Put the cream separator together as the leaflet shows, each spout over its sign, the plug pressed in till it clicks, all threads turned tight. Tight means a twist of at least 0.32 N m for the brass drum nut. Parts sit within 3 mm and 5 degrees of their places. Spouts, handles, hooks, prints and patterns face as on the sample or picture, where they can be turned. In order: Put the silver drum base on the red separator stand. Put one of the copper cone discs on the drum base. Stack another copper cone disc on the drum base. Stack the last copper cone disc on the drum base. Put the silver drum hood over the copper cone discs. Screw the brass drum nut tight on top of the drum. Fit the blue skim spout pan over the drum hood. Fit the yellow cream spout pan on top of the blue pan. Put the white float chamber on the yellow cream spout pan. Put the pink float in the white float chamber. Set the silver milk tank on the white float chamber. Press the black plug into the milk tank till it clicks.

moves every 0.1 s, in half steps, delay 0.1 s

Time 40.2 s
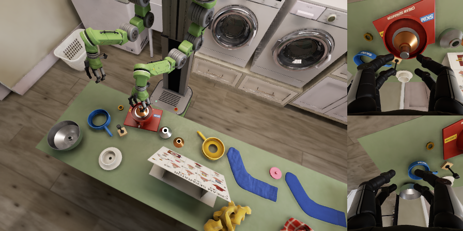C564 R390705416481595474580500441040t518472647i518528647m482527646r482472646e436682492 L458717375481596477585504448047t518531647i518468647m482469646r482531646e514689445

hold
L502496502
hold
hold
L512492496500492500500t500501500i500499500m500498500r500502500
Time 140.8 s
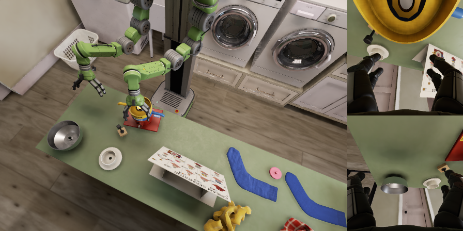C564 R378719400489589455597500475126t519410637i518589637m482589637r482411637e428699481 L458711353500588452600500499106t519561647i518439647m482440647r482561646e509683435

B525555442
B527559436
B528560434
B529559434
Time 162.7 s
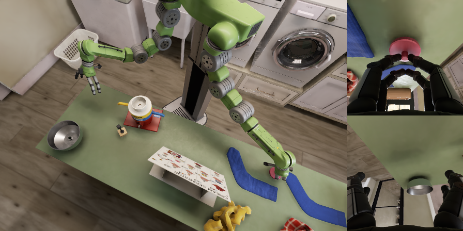C564 R372719411470589465577500436126t519410637i518589637m482589637r482411637e452699463 L675757286544588483535500594011t519512647i518485647m482495644r482508644e599689356

L497476504500504500500
L488454504500510500500
L459442508500522500500
L428440509500530500500
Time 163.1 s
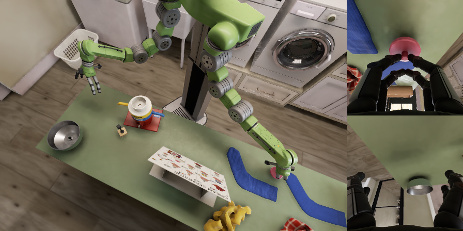C564 R372719411470589465577500436126t519410637i518589637m482589637r482411637e452699463 L673750286543588481540500592011t519512647i518486647m482495644r482507644e598690357

L406446511500532500500
L397454511500530500500
L395462510503528501500
L395464510503526501500
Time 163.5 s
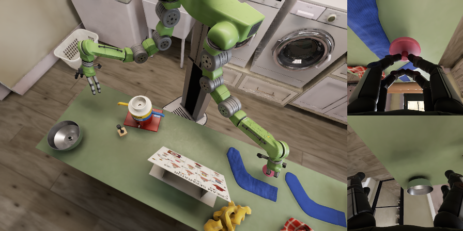C564 R372719412470589465577500436126t519410637i518589637m482589637r482411637e452699463 L653740287538588471559500580011t519512647i518486647m482495644r482507644e587696366

L395464510501526502500
L395466510501526502500
L392466509501524502500
L392466509501522502500
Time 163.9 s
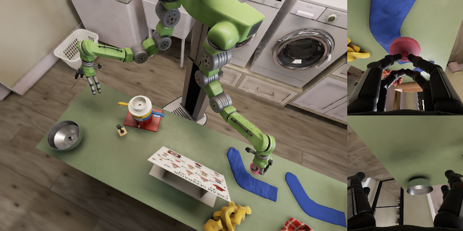C564 R372719411470589465577500436126t519410637i518589637m482589637r482411637e452699463 L631732289533588466573499568011t519512647i518486647m482495644r482507644e576699374

L392466509501524502500
L392468509501524502500
L392468509501522502500
L392468509501522502500
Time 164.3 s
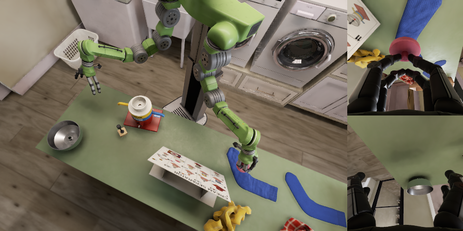C564 R372719411470589465577500436126t519410637i518589637m482589637r482411637e452699463 L608725290527588461583499555011t519512647i518486647m482495644r482507644e568699381

L392468509501522502500
L392468509501522502500
L392466509501522502500
L392466509501522502500
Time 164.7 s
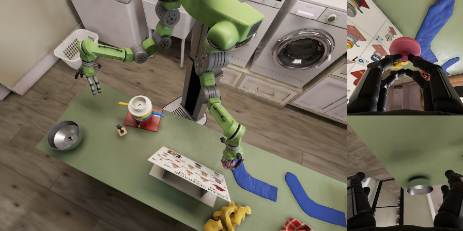C564 R372719411470589465577500436126t519410637i518589637m482589637r482411637e452699463 L585718292520588457591499541011t519512647i518486647m482495644r482507644e562698386

L392468509501522502500
L393468511501524502500
L393470511501524502500
L393470511501524502500
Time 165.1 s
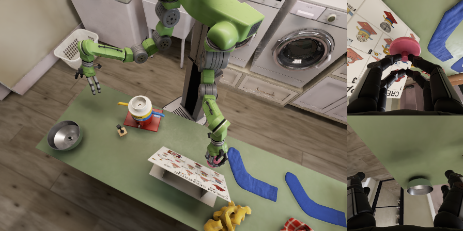C564 R372719411470589465577500436126t519410637i518589637m482589637r482411637e452699463 L562711293513588455597499526011t519512647i518486647m482495644r482507644e557695389

L393470511501524502500
L393468511501524502500
L394468513501524502500
L394470513501524502500
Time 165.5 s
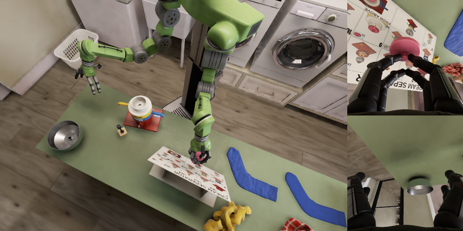C564 R372719412470589465577500436126t519410637i518589637m482589637r482411637e452699463 L539705295505588453600499509011t519512647i518486647m482495644r482507644e553692388

L394468513499526503500
L396468514500528500500
L398468513500532500500
L405472513501534502500
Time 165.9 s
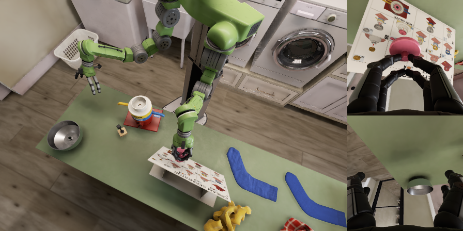C564 R372719412470589465577500436126t519410637i518589637m482589637r482411637e452699463 L516699298497588453599499490011t519512647i518486647m482495644r482507644e548687385

L435480509499528503500
L465488507499522503500
L488496504
hold
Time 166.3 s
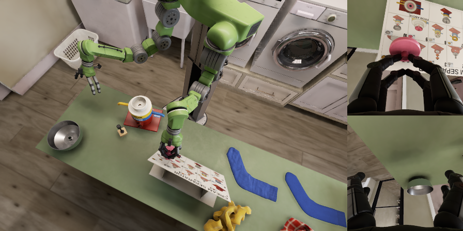C564 R372719412470589465577500436126t519410637i518589637m482589637r482411637e452699463 L503695299487588455596499472011t519512647i518486647m482495644r482507644e544685382

L503498501
hold
hold
B500497502
B500492505
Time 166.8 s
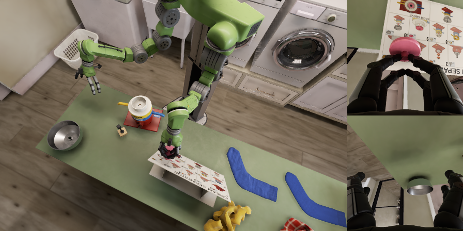C564 R372719412470589465577500436126t519410637i518589637m482589637r482411637e452699463 L503695299487588455596500471011t519512647i518486647m482495644r482507644e543685382

B501487508
B502482511
B503477515
B503472519
